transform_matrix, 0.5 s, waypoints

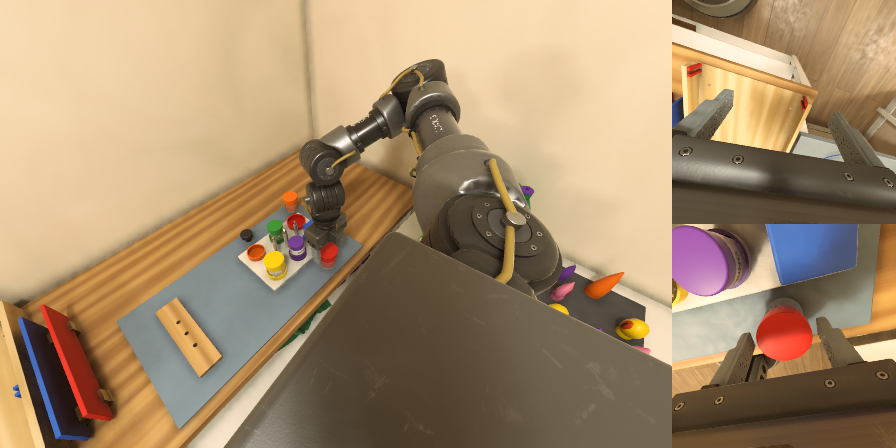R 369 -402 869, 0 0 -100, -9 -100 0, 72. L 333 476 1081, 0 0 -100, 0 100 0, 110. Base. Head -54 48. Camera 96 -64 1457, 39 -55 -74, -81 -58 0
right matrix: 0.996 -0.090 0.000 0.369 -0.090 -0.996 0.000 -0.402 0.000 0.000 -1.000 0.869; gripper: 0.072
left matrix: -1.000 0.000 0.000 0.333 0.000 1.000 0.000 0.476 0.000 0.000 -1.000 1.081; gripper: 0.110
base: 0.000 0.000 0.000
head: -0.947 0.833

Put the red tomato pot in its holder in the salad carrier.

right matrix: 0.996 -0.090 0.001 0.369 -0.090 -0.996 0.000 -0.402 0.001 0.000 -1.000 0.872; gripper: 0.045
left matrix: -1.000 0.000 0.000 0.334 0.000 1.000 0.000 0.476 0.000 0.000 -1.000 1.081
